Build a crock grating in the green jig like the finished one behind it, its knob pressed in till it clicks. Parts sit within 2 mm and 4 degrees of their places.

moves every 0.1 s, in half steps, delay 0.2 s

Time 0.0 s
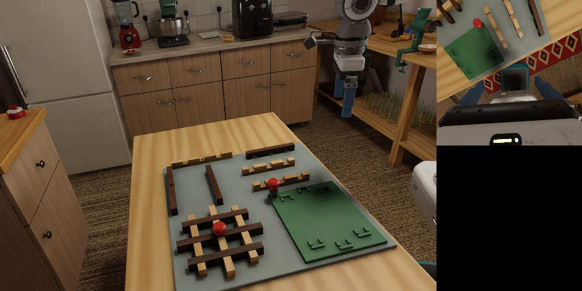C531 R570578422500600500516500599110e661505418

hold
B502500505
B507500517
B513500536
R498502498 B519501556
B524501574
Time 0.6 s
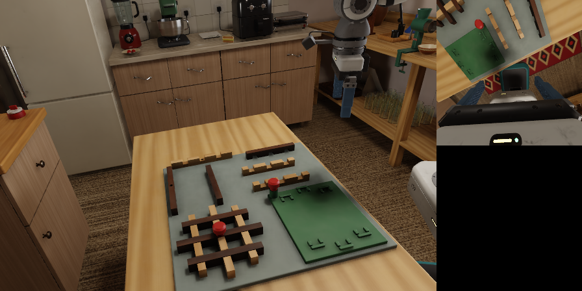C531 R567578420500600500514500599110e658505418

R500500496 B528502586
B530503595
B529503597
B526504590
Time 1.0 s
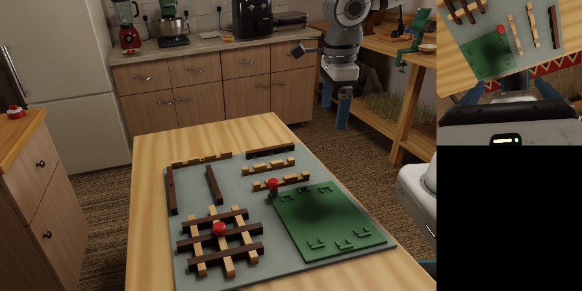C531 R559578405500600500500500600110e651505417

B521505575
B514506556
B507507534
R499500502
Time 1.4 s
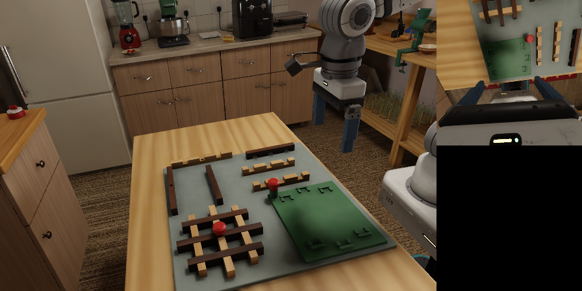C531 R552579384500600500480500598110e640505414

R499500502
R501498504
hold
hold
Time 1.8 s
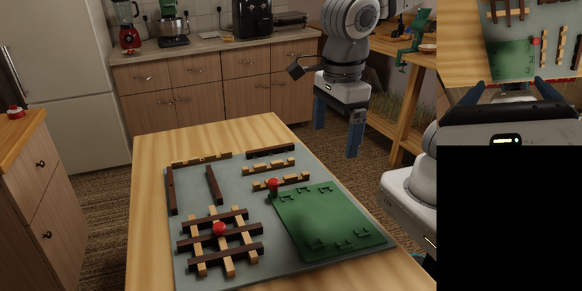C531 R552578382500600500477500597110e638505413

hold
R495512515500500500460 B500500500
R488528534500500500460
R478552562500500500460
R473568584500500500460
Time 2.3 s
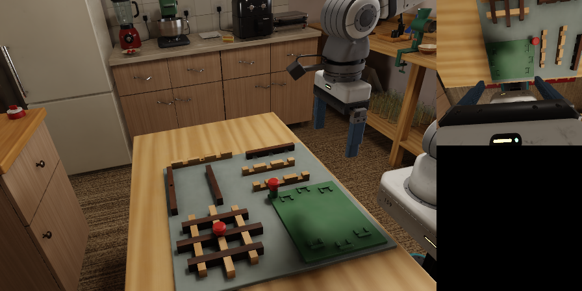C531 R552579383500600500477500597110e638505413

R469578595500500500460
R468582597500500500460
R469586595502500501460
R470590591502500501467
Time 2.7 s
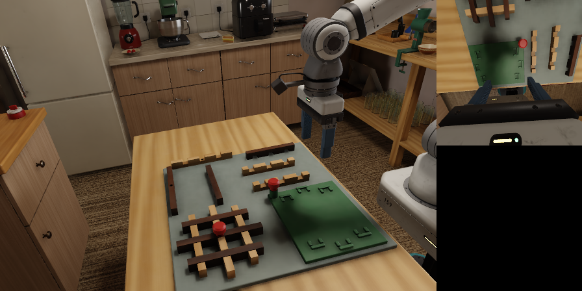C531 R546595401500600499477501597070e631505413

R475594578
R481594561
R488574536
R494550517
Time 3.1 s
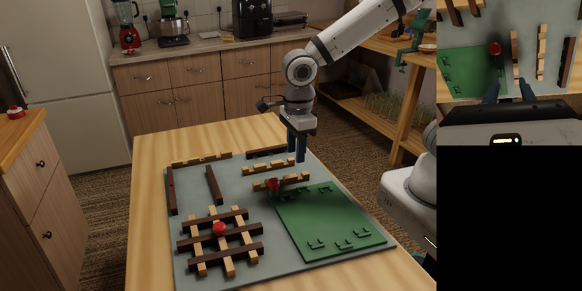C531 R541611417500600499477501597039e620506414

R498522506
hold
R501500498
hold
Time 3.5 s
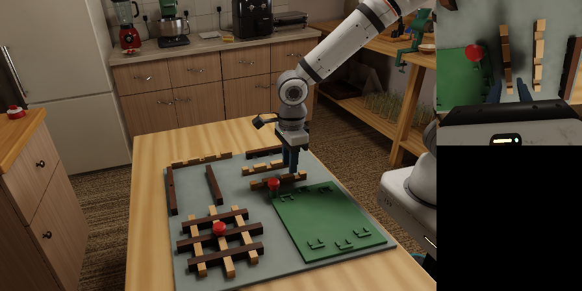C531 R539623422500600500477500597033e612508416

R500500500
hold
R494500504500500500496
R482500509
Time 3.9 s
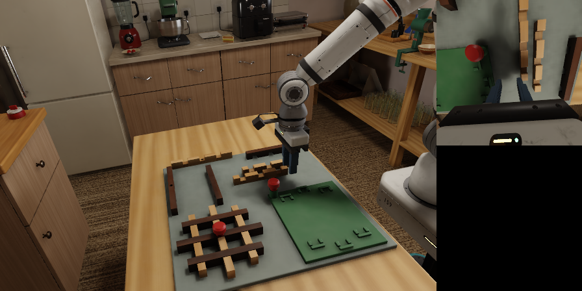C531 R539623422500600500477500597033e612508416

R467500516
R450498523
R449500525
R461500520
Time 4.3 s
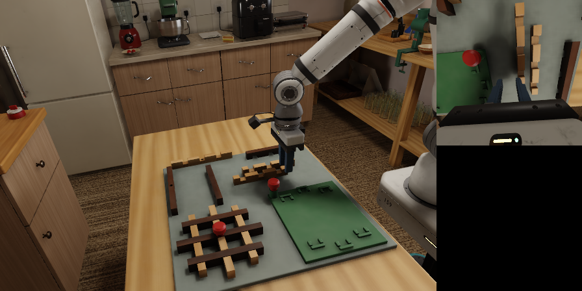C531 R534623424500600500476500597029e607510417

R479500512
hold
hold
hold
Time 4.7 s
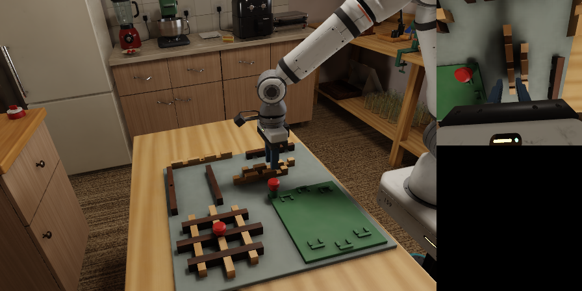C531 R527623428500600500477500597029e602512418

R497510503500500500497
R492522506
R492534504
R497538501
R502532501
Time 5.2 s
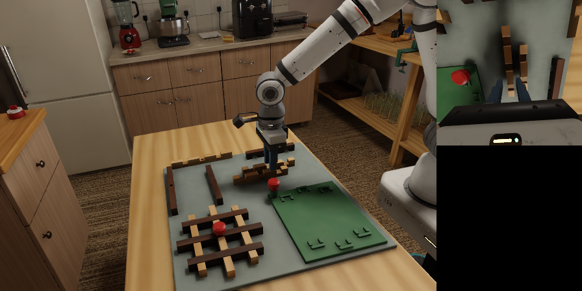C531 R526626429500600500476500597026e599513419

R499522502
R499510502
hold
hold
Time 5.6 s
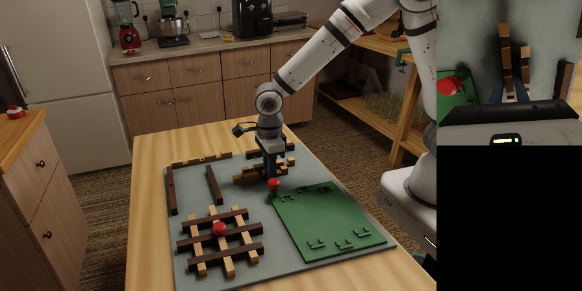C531 R526632429500600500477500597026e596514419

R501500498500502500475
hold
R500500500
hold
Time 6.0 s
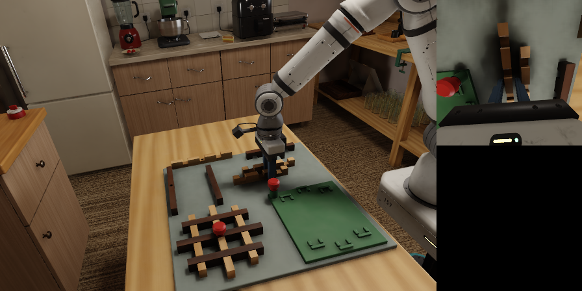C531 R526632429500600500477500597023e596515419

hold
hold
R500478500
R503456499500498500500
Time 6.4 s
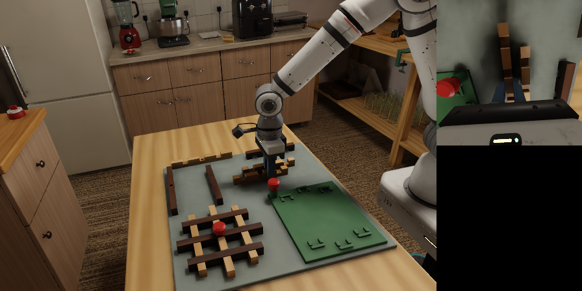C531 R526632429500600500477500597016e596515419

R512430489500486500500
R522418478500472500500
R535432466500454500500
R547458457500440500500
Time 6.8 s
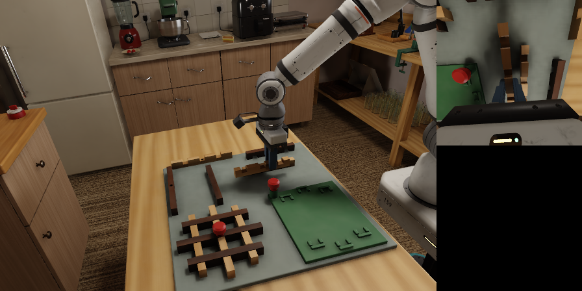C531 R528619427500600500468500595015e605511418

R550480454500432500500
R553490451500432500500
R553498451500432500500
R553500451499430497500
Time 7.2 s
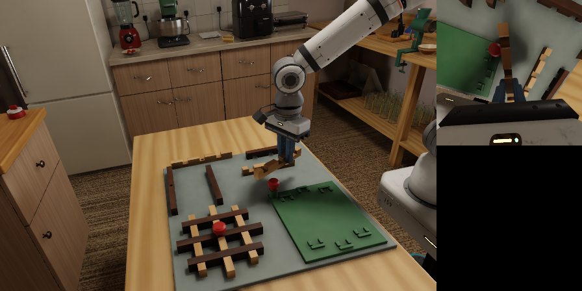C531 R537614418500600500433499574016e615508415

R555502451499430497500
R555502451500432500500
R553506451500432500500
R553512451498432499500
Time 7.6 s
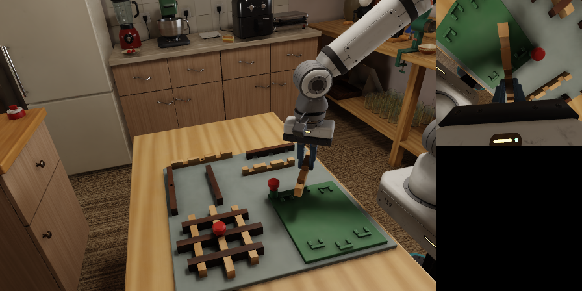C531 R548614408500600501405500532015e625506413

R553528451499438497500
R552538454500448500500
R534542469500468500500
R516536484
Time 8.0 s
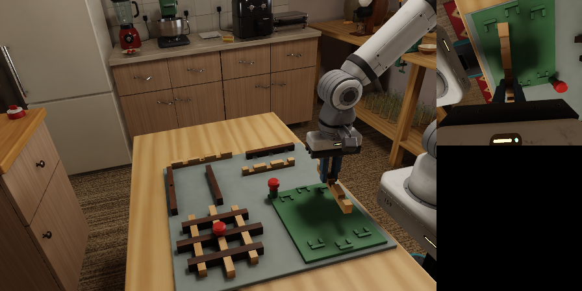C531 R561619396500600501402500481015e633505412

R504522495
hold
R502500501
hold
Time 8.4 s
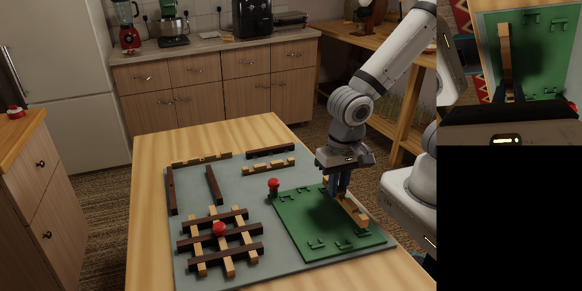C531 R563624394500600501403500476015e630505411

R500502500
R499510502
R501520504
R501522503
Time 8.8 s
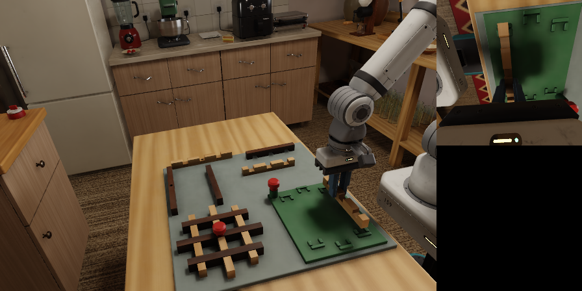C531 R563625394500600501403500476015e630505411

R500516500497500501500
R501512498
R500510500
R500510500
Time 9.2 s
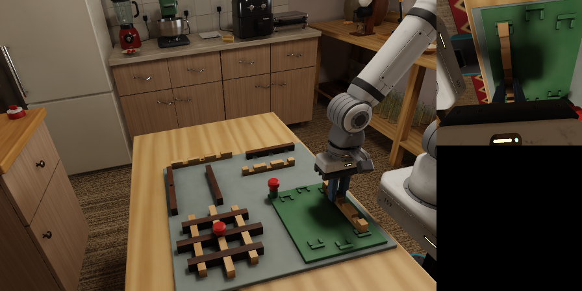C531 R563629395500600500403500477016e627505411

hold
hold
R499502502
R500494500
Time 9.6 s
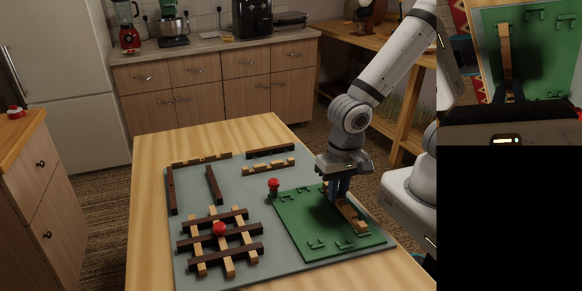C531 R563630394500600499403499476016e626505410

R500492500
R499496502
R499504502
R499510502
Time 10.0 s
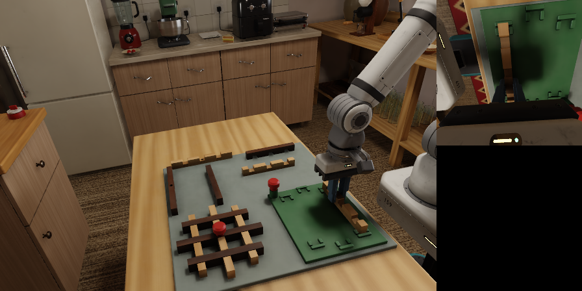C531 R563629394500600499403499476015e627505411

R499510502
hold
hold
R499504502502500501513
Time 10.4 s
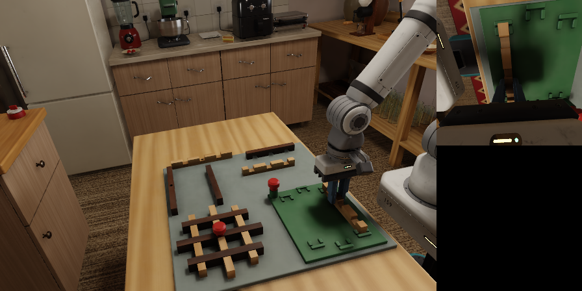C531 R563630394500600499403499476016e626505410

hold
hold
hold
hold
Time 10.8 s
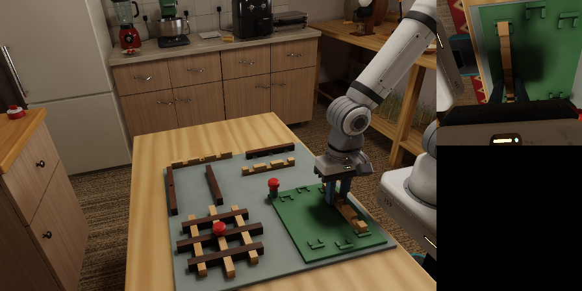C531 R563631395499600500403499476028e626506410

hold
R500478500500500500504
R500454500
R495432509500504500500
R487428519501512498500
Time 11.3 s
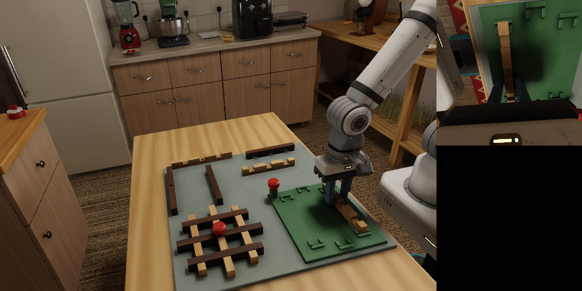C531 R563629395499600500403499476029e627505411

R472452539501534498500
R459480558500556500500
R454498565500568500500
R457500563500570500500
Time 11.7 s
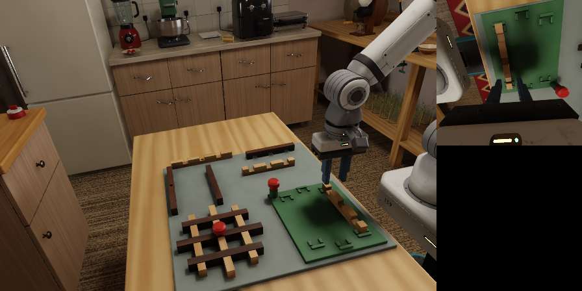C531 R559616400500600500400500493033e633505413

R459500562500570500500
R457500563502572501500
R457502563502572501500
R458502561500570500500
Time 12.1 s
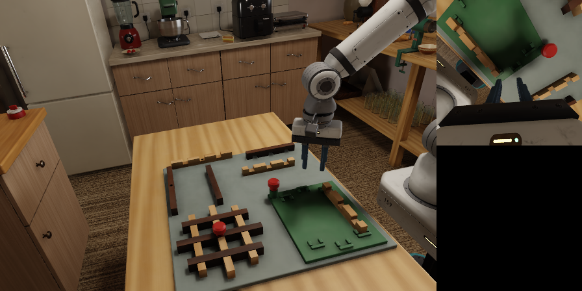C531 R550616414500600499410500543033e625506414

R458504560500570500500
R458506561502570501500
R457514563502568501500
R459522564500560500500
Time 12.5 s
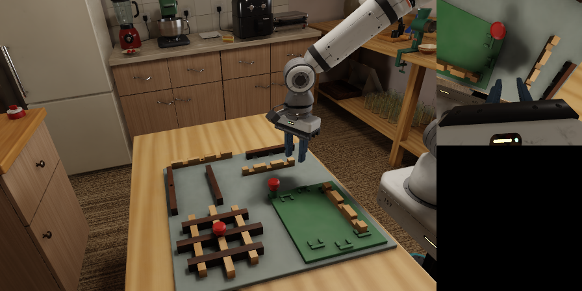C531 R542616425500600499438501579033e619507416

R468528548500538500500
R482528528502516501500
R492518510
hold
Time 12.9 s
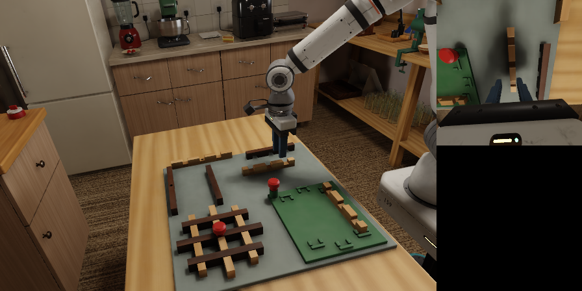C531 R533621438500600499476501597033e607510421

hold
hold
hold
R503512499
R503524499
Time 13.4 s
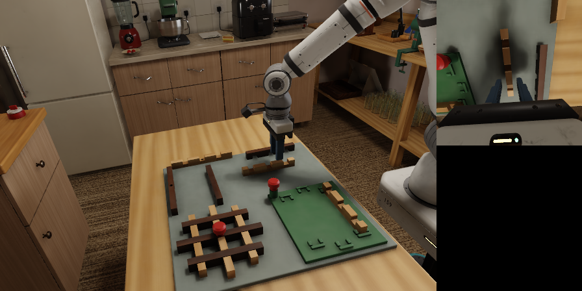C531 R533623439500600500477500597033e606511422

R503534499
R502538501
R502532501
R500522500
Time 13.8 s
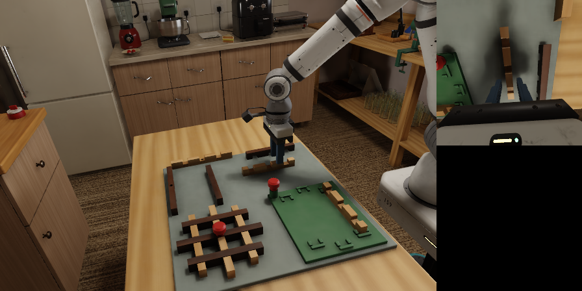C531 R533627439500600500477500597033e604511422

hold
hold
hold
R502500501498500499468
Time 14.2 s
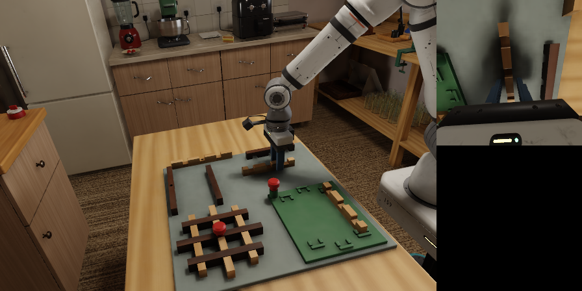C531 R533632439500600500477500597033e601513423

hold
R500500500
hold
hold
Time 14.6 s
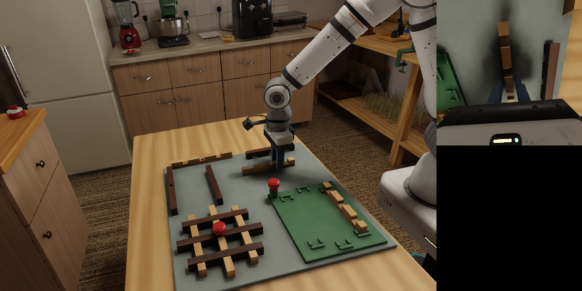C531 R533632439500600499477501597023e601513423

hold
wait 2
R500480500
R499458496502498501500
R502434475502486501500
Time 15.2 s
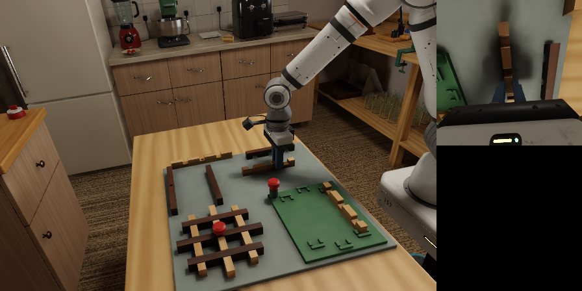C531 R533632439500600499477500597015e601513423

R503424454500474500500
R503436442500456500500
R503460436498440499500
R504480434498432499500
